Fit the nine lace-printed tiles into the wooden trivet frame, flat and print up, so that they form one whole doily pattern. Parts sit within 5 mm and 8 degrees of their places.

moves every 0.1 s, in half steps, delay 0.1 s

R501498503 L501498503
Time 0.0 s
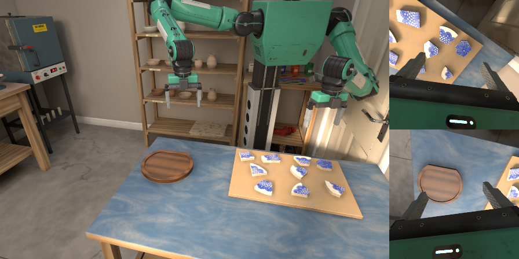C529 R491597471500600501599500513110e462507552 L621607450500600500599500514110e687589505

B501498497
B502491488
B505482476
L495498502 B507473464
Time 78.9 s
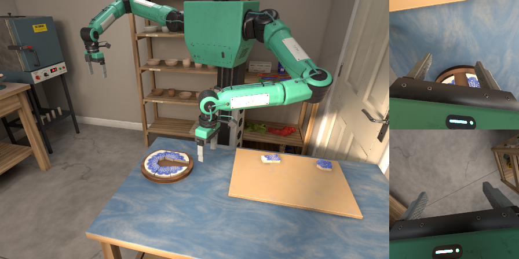C529 R364597583501600501583500444110e396507662 L517634442500600500445500416086e606569451

L634502527500550500500
L634502527501550498500
L632502526501550498500
L631504528502548501500
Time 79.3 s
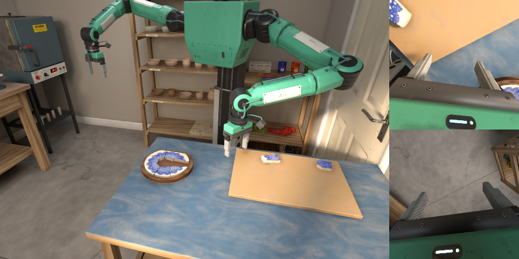C529 R364597583501600501583500444110e396507662 L546635447500600499418500443086e633559459

L630506527502548501500
L620506524500546500500
L601504522500538500500
L572502516500528500500
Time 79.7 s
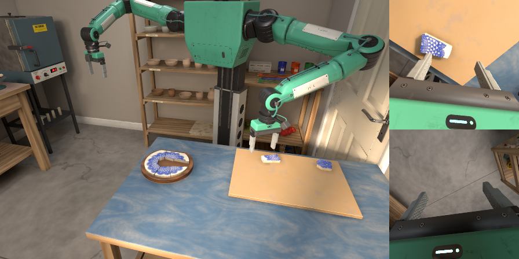C529 R364597583501600501583500444110e396507662 L573636453499600500403499474086e654545471

L540500509501516498500
L518500505501506498500
L506500501500502500500
hold
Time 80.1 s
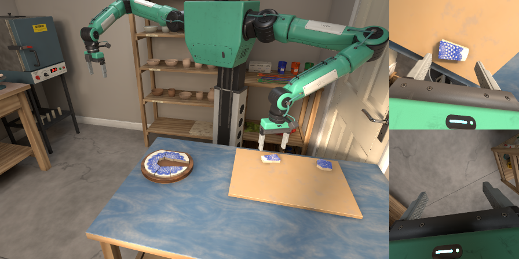C529 R364597583501600501583500444110e396508662 L580636454500600500401500485086e660538477

L501498503
hold
L502502501
L502510501
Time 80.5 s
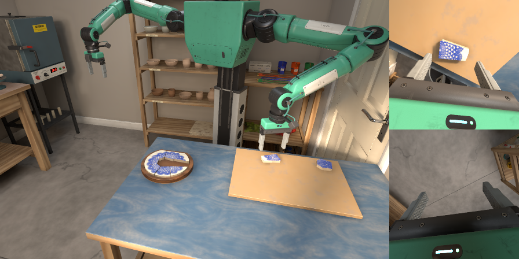C529 R364597583501600501583500444110e396507662 L580636455499600500401499485086e660538477

L502524501
L503540504
L503546504
L504542502
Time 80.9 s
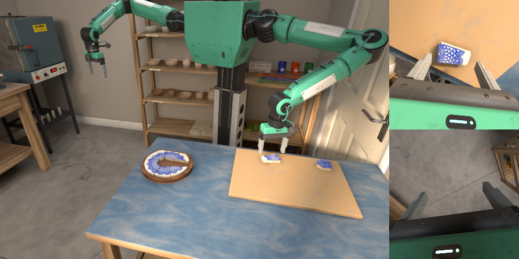C529 R364597583501600501583500444110e396507662 L581643455500600500401500485086e659541476

L502530501
L502516501
L502506501
hold
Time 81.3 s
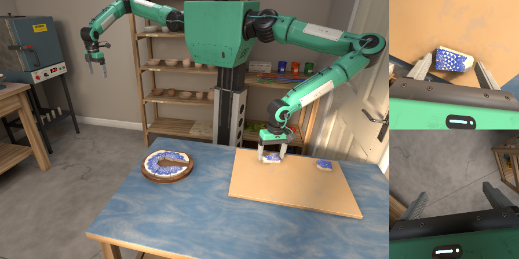C529 R364597583501600501583500444110e396507662 L581649455499600500401499485086e657544475

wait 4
L499498502
hold
hold
hold
L502500501500500500480
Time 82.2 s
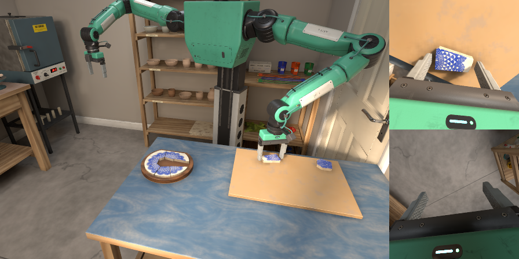C529 R364597583501600501583500444110e396507662 L580649455499600500401499485086e657544475

hold
hold
hold
L502496501
L502490501500500500493
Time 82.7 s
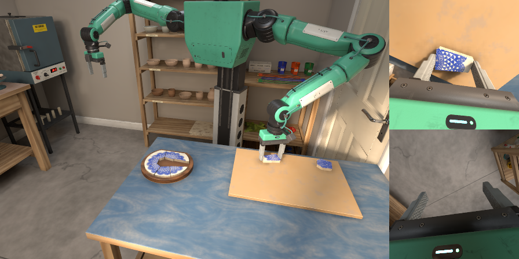C529 R364597583501600501583500444110e396507662 L580649455499600500401499485071e657544474

L497476501500496500504
L490458502500490500500
L471452499500474500500
L449460495500454500500
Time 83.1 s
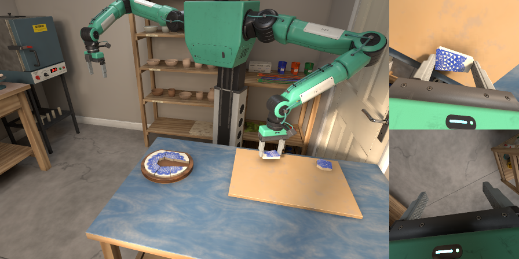C529 R364597583501600501583500444110e396507662 L579643454500600500402500479071e657543475

L426476492500436500500e458534463
L411490491500422500500
L402496491498416499500
L401498493498414499500
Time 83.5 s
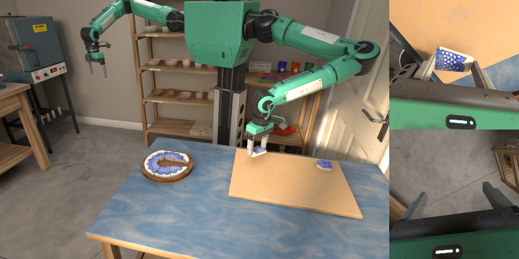C529 R364597583501600501583500444110e396508662 L562638453500600500425500434071e649549468

L403498492500412500500
L403498492499412502500
L402498491499412502500
L402500491500412500500e409548472
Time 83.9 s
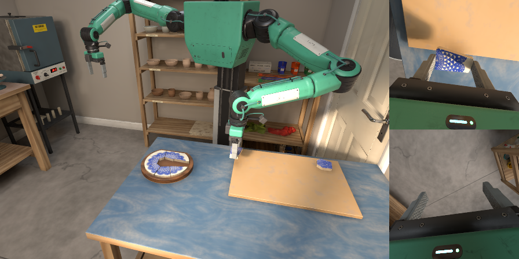C529 R364597583501600501583500444110e396507662 L540638450500600500481500402071e633562460

L402500491500412500500
L402502491499412502500
L403506492499412502500
L403510492499414502500
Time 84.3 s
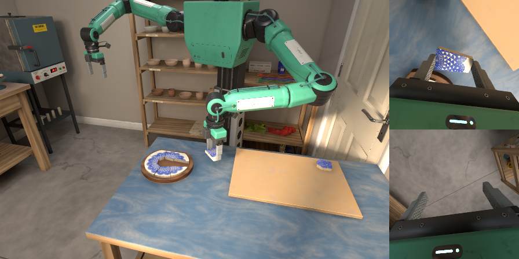C529 R364598583501600501583500444110e396507662 L518639448500600500546500411071e613573456

L403512492499414502500
L403514492497412501500
L412514492498420499500e407532511
L428512493499432502500e420522511
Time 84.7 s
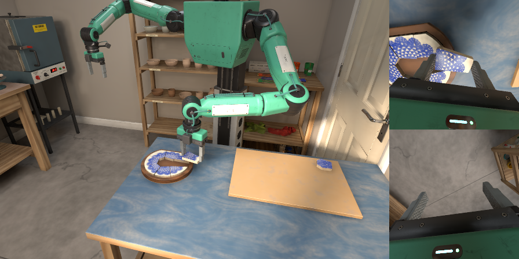C529 R364597583501600501583500444110e396507662 L497642446500600500590500457071e592583457

L449508495499452502500e444514510
L474504498499472502500
L491500500499488502500
L500498500
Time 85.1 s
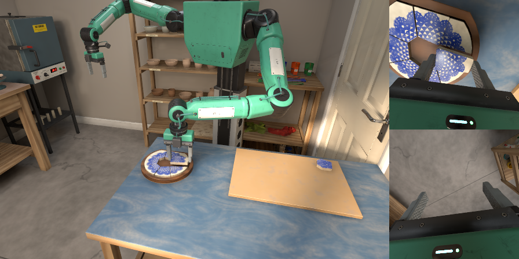C529 R364598583501600501583500444110e396507662 L487644445500600500599500487071e579587459

hold
L502498501500500500500
hold
L502500501
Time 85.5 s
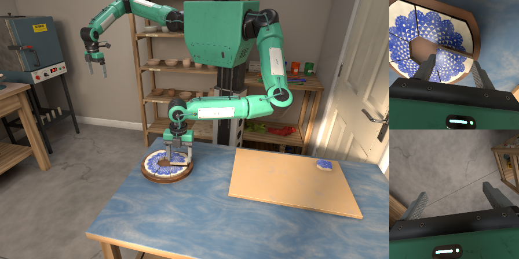C529 R364597583501600501583500444110e396507662 L486644445500600500599500487071e579587459

L503504499
L503506499
L504508502
L504508502
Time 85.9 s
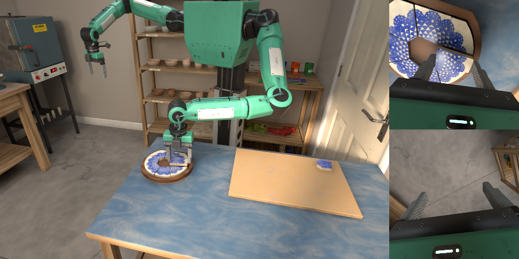C529 R364597583501600501583500444110e396507662 L486645445500600500599500487071e579587459

L502508501
L502508501
L504508502
L504506500
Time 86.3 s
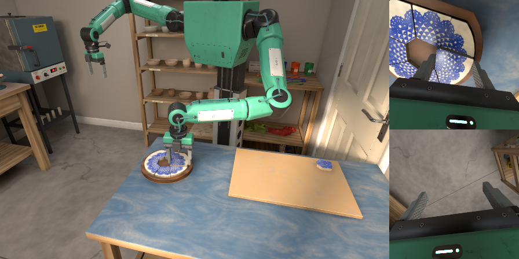C529 R364597583501600501583500444110e396507662 L486648445500600500599500487071e578588460

L504504500
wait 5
L503498499
hold
hold
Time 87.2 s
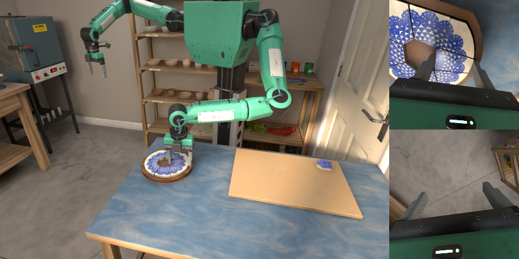C529 R364597583501600501583500444110e396507662 L487649445500600500599500487071e579589460

hold
L502498501500500500510
L502498501500500500505
hold
L504500500
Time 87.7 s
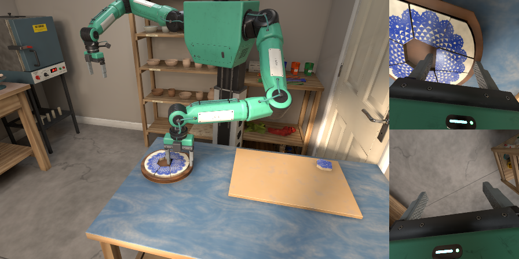C529 R364597583501600501583500444110e396507662 L487649445500600500599500487077e579589460

L504496500
L504488502
L506472501
L518454500
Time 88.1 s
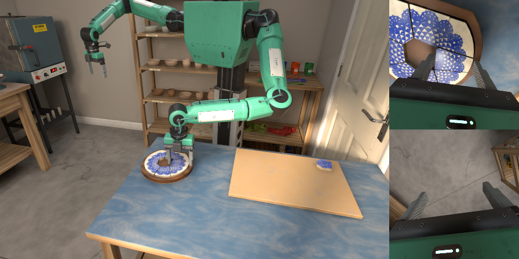C529 R364597583501600501583500444110e396507662 L487648445500600500599500487076e579588460

L540444500500502500500
L572446500
L598458500502504501500
L616478500502506501500e609472497
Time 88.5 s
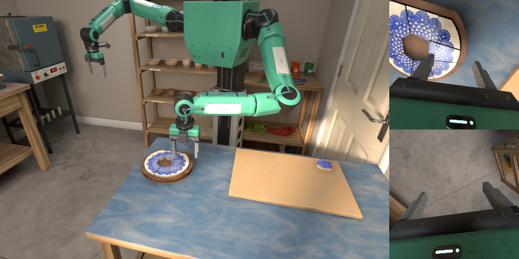C529 R364598583501600501583500444110e396507662 L495637445500600499599500486076e588585457

L623492499500508500500
L627498501501508498500
L627500501500506500500
L627500501500506500500
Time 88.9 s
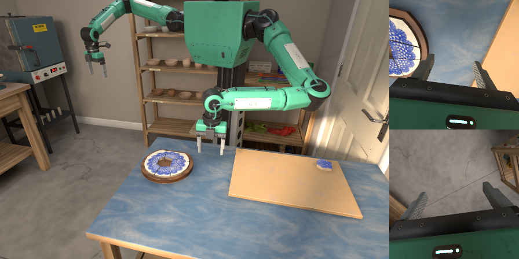C529 R364597583501600501583500444110e396507662 L521634445499600500598500481076e613578459

L628500499501506498500
L626498498501506498500
L626500498500506500500
L627500501500506500500
